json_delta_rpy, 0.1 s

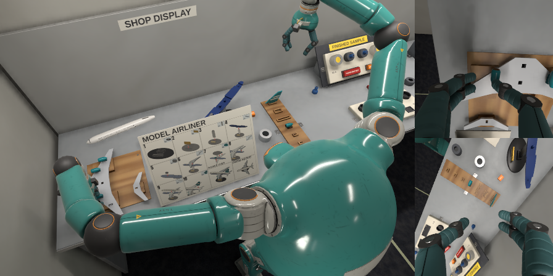R 460 -295 357, -1 0 -100, 90 43 -1, 52, tips 0 -35 146, 12 34 146, -12 34 146. L 419 609 63, 2 0 -100, 98 -18 2, 27, tips 0 22 145, 12 -22 147, -12 -22 146. Base. Camera -129 414 930, 54 -27 -80, -49 -87 -3

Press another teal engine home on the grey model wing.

{"left": {"position": {"x": -0.9, "y": 0.0, "z": -2.5}, "grip": 0.22}}
